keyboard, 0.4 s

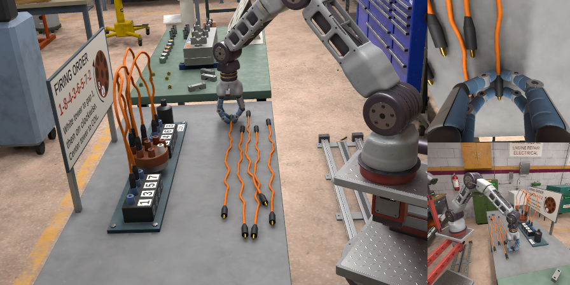R 7 752 1760, -1 100 2, -100 -1 7, 4, tips 18 -10 146, 18 10 146, -18 13 146, -18 -13 147. Base. Camera 773, -3 43 90, 100 8 0

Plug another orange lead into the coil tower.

> a40 r35 s5 k7 e8 j13 x4
